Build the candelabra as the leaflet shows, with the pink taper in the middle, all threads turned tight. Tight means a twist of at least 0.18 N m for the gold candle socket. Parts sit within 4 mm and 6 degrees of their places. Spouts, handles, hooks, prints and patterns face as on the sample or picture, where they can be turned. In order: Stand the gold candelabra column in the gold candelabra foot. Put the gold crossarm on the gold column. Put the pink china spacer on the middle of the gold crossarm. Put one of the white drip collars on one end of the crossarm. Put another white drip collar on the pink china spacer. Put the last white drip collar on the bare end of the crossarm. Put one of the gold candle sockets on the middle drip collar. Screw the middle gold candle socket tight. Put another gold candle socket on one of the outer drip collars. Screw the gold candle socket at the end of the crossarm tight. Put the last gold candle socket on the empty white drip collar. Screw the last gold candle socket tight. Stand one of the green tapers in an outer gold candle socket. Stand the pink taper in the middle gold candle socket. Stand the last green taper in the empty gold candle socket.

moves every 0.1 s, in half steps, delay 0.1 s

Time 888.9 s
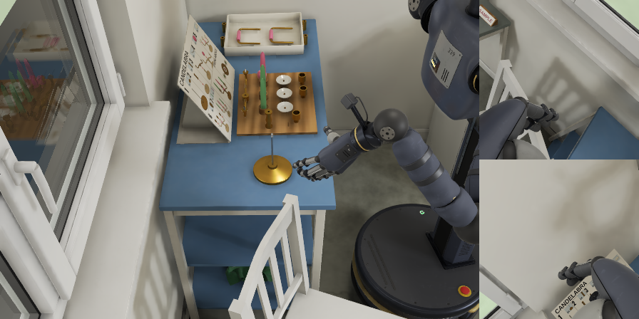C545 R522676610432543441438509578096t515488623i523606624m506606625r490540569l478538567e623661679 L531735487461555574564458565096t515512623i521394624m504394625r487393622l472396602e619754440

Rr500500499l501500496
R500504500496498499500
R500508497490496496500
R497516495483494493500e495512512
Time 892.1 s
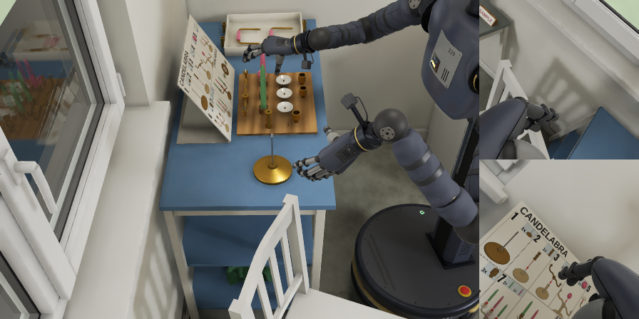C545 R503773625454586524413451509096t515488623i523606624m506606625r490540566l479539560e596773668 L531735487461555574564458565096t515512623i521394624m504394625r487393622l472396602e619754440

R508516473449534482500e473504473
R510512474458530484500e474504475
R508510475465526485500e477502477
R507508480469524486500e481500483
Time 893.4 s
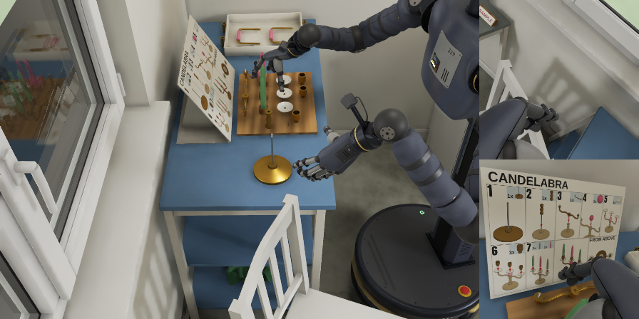C545 R507780612478594476426500567096t515488623i523606624m506606625r490540566l479539560e586774658 L531735487461555574564458565096t515512623i521394624m504394625r487393622l472396602e619754440

R499538501t500512501i500485501m500488500
R499562501t500512501i501487500m500488500
R500576503t500513500i501489500m500488500
R501582501t500512500i500488500m500488500
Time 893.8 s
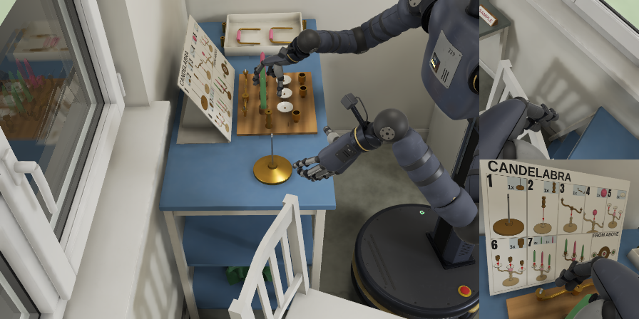C545 R507788612478595476426500567080t515499624i523591625m506595625r490540566l479539560e589776659 L531735487461555574564458565096t515512623i521394624m504394625r487393622l472396602e619754440

R500576500t500513500i500487500m500488500
R501558499t500512500i500489500m500488500e517508502
R501540499t500510500i500495500m500490500
R500520503501500499500t500503500i500497500m501495500
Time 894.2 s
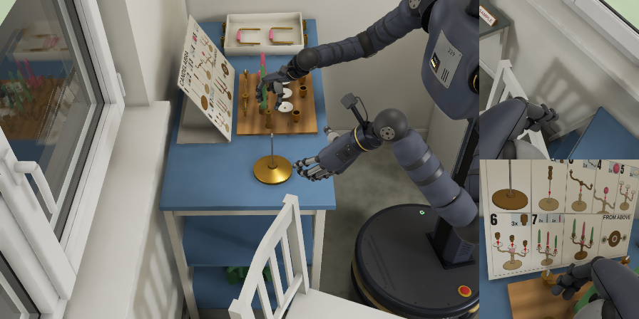C545 R507803612478594476426500567054t515512624i524578625m506582625r490540566l479539560e596780659 L531735487461555574564458565096t515512623i521394624m504394625r487393622l472396602e619754440

R500506500t500502500m501497500
Ri500498500
Rt500508499i499495499m500495499r500500498l500501498
R500502500t500502500i500499500m500499500r500500499l500501500
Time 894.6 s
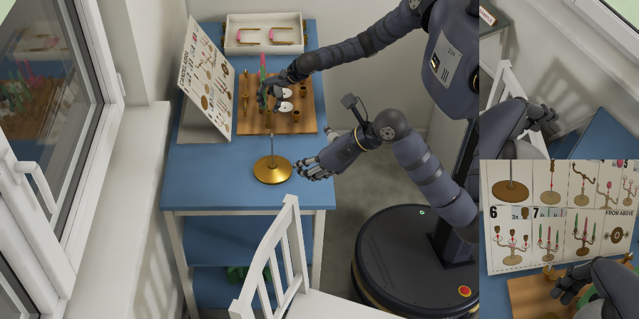C545 R507806612479595476426500567040t515518624i524573625m507574625r490540566l479539560e596780659 L531735487461555574564458565096t515512623i521394624m504394625r487393622l472396602e619754440

R500512500499500501500i500502500r500500501
R501526501r500500501l500500501
R501530501
R501526501t500504500i500496500m500496500
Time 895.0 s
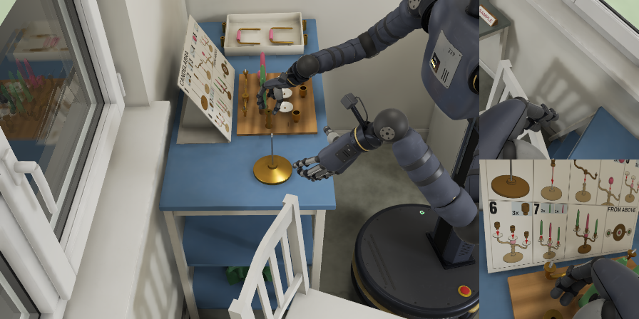C545 R507810613478594476426500567038t515520624i524574625m507573625r490540566l479540560e597781659 L531735487461555574564458565096t515512623i521394624m504394625r487393622l472396602e619754440

R500516500t500505500m500495500
R500508500t500505500i500496500m500495500
Rt500504500i500496500m500495500
Rt500504500i500496500m500495500
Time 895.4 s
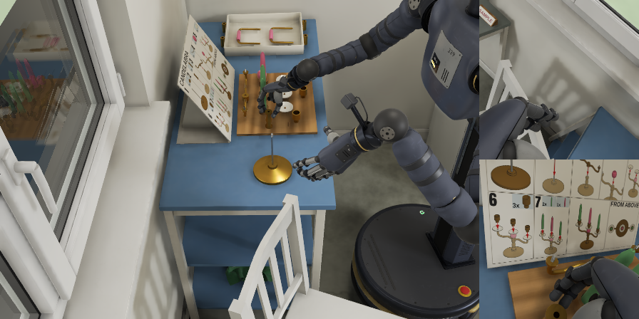C545 R507813613478594476426500567030t515525624i524570625m507569625r490540566l479539560e599782658 L531735487461555574564458565096t515512623i521394624m504394625r487393622l472396602e619754440

Rt500504500i500496500m500495500
Rt500504500i500496500m500495500
Rt500499500i500496500m500499500
Ri500496500
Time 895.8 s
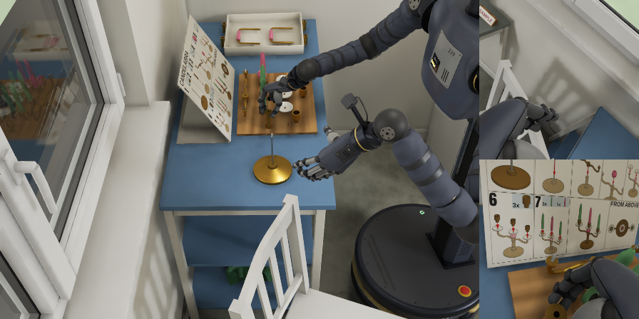C545 R507813613478594476426500567021t515528625i524564625m507564626r490540566l479539560e599782658 L531735487461555574564458565096t515512623i521394624m504394625r487393622l472396602e619754440

Ri500495500
Rt500504499i500499500m500497499
Rt501510498i499499499m499495498r500500498l500500498
Rr500500497
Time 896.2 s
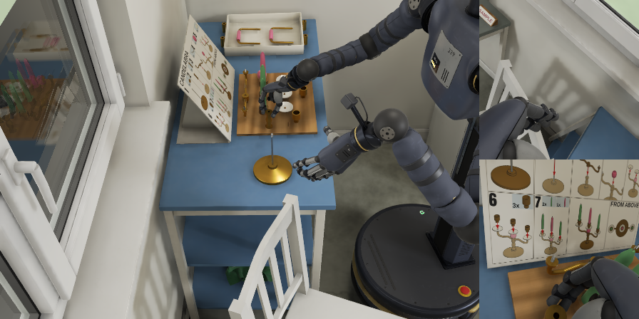C545 R507813613478594476426500567021t515527624i524562626m507563625r490540566l479539560e599782658 L531735487461555574564458565096t515512623i521394624m504394625r487393622l472396602e619754440

R500496500t501511498i499497499r500500497l501500497
R500480500t500509498i500496499m500495498r500500497
R499460499r500500497l501501498
R499444492501494501500r500500497l501500498
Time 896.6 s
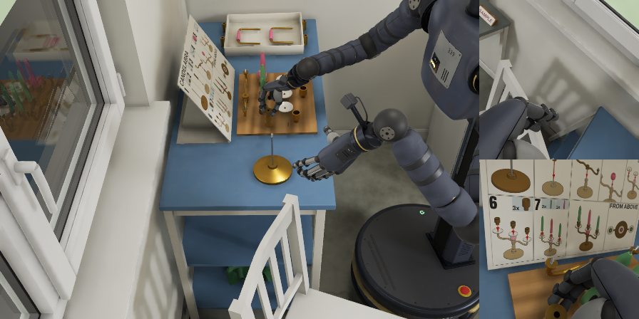C545 R507811612478594475426500567019t515529624i524563625m506563625r490540562l479540557e598781658 L531735487461555574564458565096t515512623i521394624m504394625r487393622l472396602e619754440

R501432477501488501500t500509498i499496499r500500497l500500498
R501430453501486499500t500511497i499495498m500494498l500500498e459486485
R500434431501484499500t501512497m500493498r500501497l500500498e450490469
R501438421501484499500t501513496i499494498l500501498e448494456
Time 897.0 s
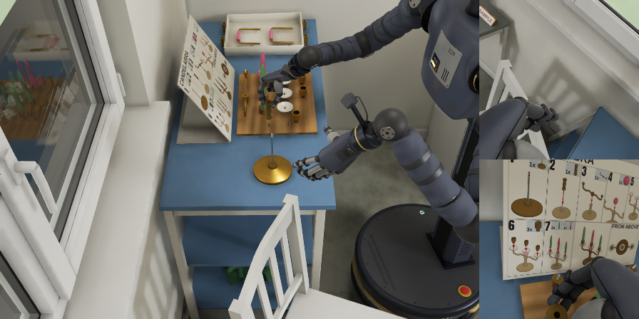C545 R508797605480595475420500560019t515529624i523562625m506563625r490540559l479540554e593779657 L531735487461555574564458565096t515512623i521394624m504394625r487393622l472396602e619754440

R501440418501484499500i499495499m500493497l500501498e449492452
R501438421500482500500r499501499
R502438422500482500500t501512497l500501499
R502438422500484500500
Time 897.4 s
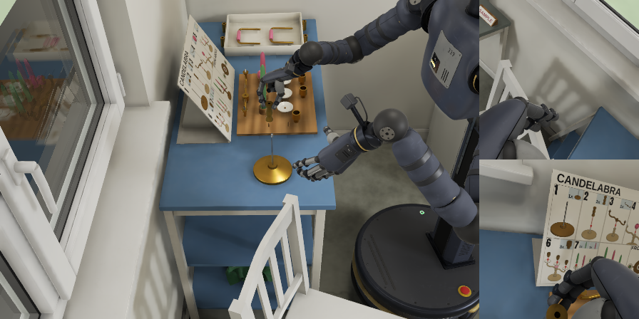C545 R508784588484595473413499550018t515529624i523562625m507563625r490541557l478541552e581777647 L531735487461555574564458565096t515512623i521394624m504394625r487393622l472396602e619754440

R501438421501484499500r500501499
R501438421501482499500
R499442422500482500500
R500462433500484500500
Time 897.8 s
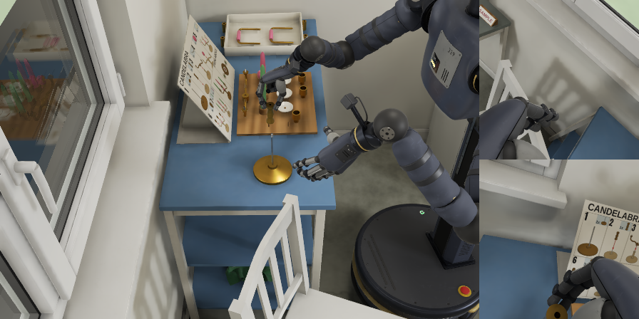C545 R508770570488595472408500538018t515529624i523562625m507563625r490542556l478542551e570772633 L531735487461555574564458565096t515512623i521394624m504394625r487393622l472396602e619754440

R501486450500486500500
R503510473500490500500e495498493
R502524491500494500500
R499518501
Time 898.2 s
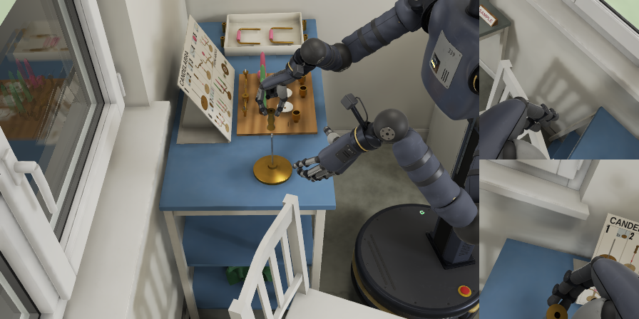C545 R509769561491596472405500530018t515529624i523562625m507563625r490542556l478542551e566769626 L531735486461555574564458565096t515512623i521394624m504394625r487393622l472396602e619754440

R500506503
R501500501
hold
R500500500
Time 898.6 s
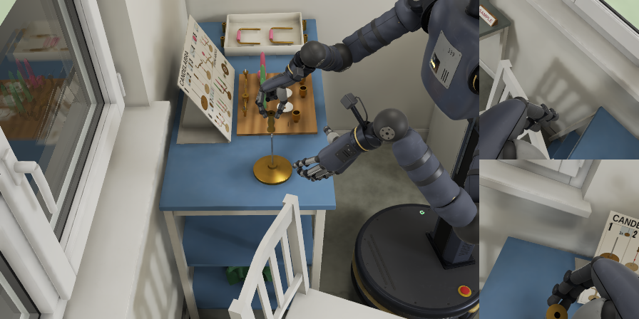C545 R508771561491596472404500529018t515529624i523562625m507563625r490542556l478542551e567770627 L531735487461555574564458565096t515512623i521394624m504394625r487393622l472396602e619754440

R500504500499500499500
R501508499496500496500
R501510499
R503510500496500499500
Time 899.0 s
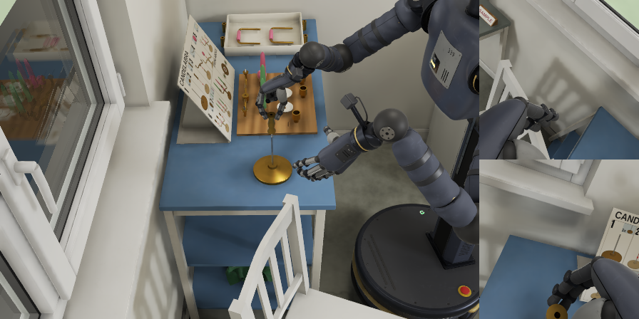C545 R509772561493595470404502529018t515529624i523562625m507563625r490542556l478542551e568771627 L531735487461555574564458565096t515512623i521394624m504394625r487393622l472396602e619754440

R501508501
R501508501
R500508500
R500508500
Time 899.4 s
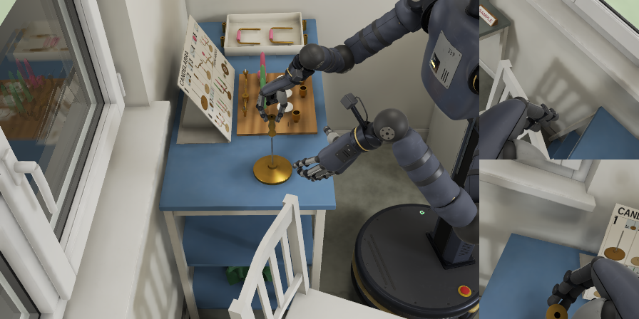C545 R509774561493595469404503529018t515529624i523562625m507563625r490542556l478542551e569773628 L531735487461555574564458565096t515512623i521394624m504394625r487393622l472396602e619754440

R500506500
R500506500
hold
R501500501
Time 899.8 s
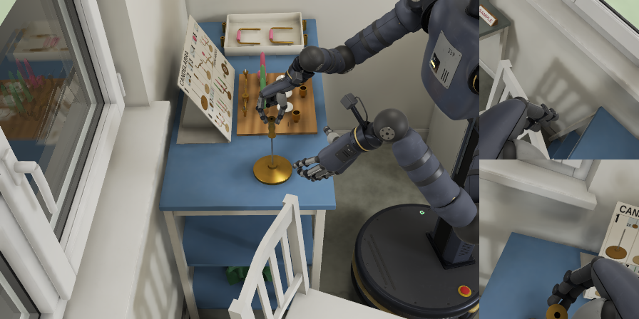C545 R509776561493595469404502529018t515529624i523562625m507563625r490542556l478542551e570773628 L531735487461555574564458565096t515512623i521394624m504394625r487393622l472396602e619754440

hold
hold
R500518500
R500536500
R501548501
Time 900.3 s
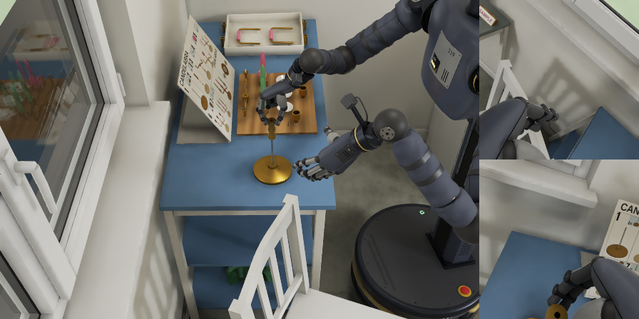C545 R509779561493595469404503529018t515529624i523562625m507563625r490542556l478542551e571774629 L531735487461555574564458565096t515512623i521394624m504394625r487393622l472396602e619754440

R501550501
R501552501
R500552500
R500552500e518510510
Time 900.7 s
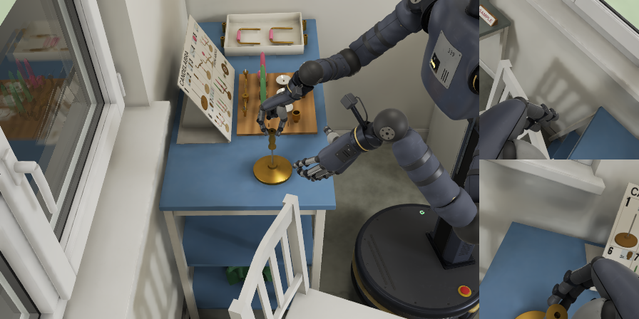C545 R509790561493595469404503529018t515529624i523562625m507563625r490542556l478542551e575778630 L531735487461555574564458565096t515512623i521394624m504394625r487393622l472396602e619754440

R501552499
R501552501
R501552501
R500546500
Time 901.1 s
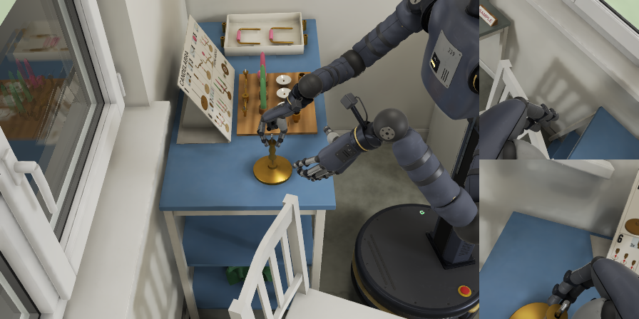C545 R509802561493595469404503529018t515529624i523562625m507563625r490542556l478542551e580781632 L531735487461555574564458565096t515512623i521394624m504394625r487393622l472396602e619754440

R501536499t501509498i500496499m499494498r500501500
R500522500t500503499i500499499m500498499r500501500
R500510500t500499500i500501500m500501500r500499500
Rt500498500i500502500m500502500r500499500
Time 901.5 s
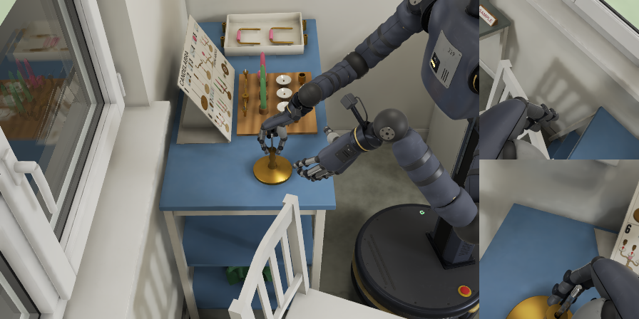C545 R509809561493595468404502529019t515528624i524562625m506563625r490543556l478542551e582783632 L531735487461555574564458565096t515512623i521394624m504394625r487393622l472396602e619754440

Rt500497500i500504500m500503500
Rt500496500i500504500m500504500
Rt500493500i500509500m500509500r500500503l501498502
Rr500499504l501497503
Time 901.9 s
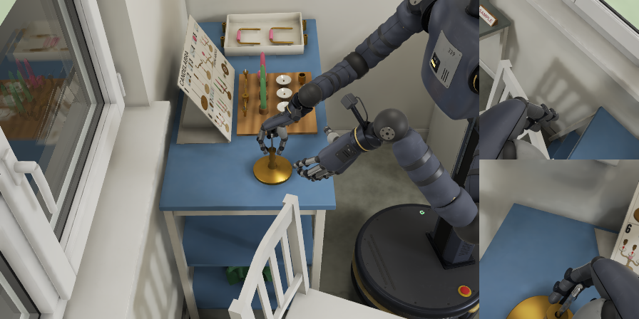C545 R509809561493595468404502529028t515524624i524567625m506567625r490542556l478542551e583783632 L531735487461555574564458565096t515512623i521394624m504394625r487393622l472396602e619754440

Rr500499507l500498506
hold
R501496501i500501500r500499504l500500503
R501478501501500499500r500500502l501500502
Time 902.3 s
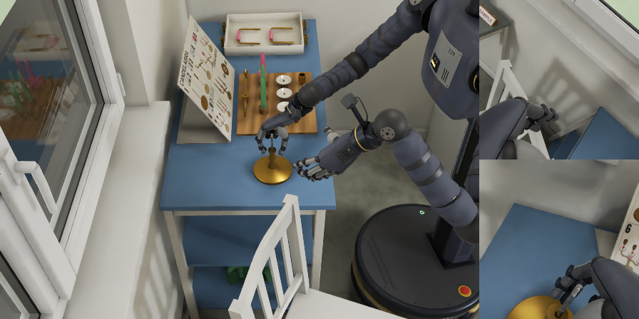C545 R509809561493595468404502529039t515520624i524573625m506574626r490541563l478539557e583783632 L531735487461555574564458565096t515512623i521394624m504394625r487393622l472396602e619754440

R500456500t500501500m500499500r500500502
R499430499504500498500l500500502e467478489
R496412502508500494500l500500501e452466484
R485410516511500491500e448458486
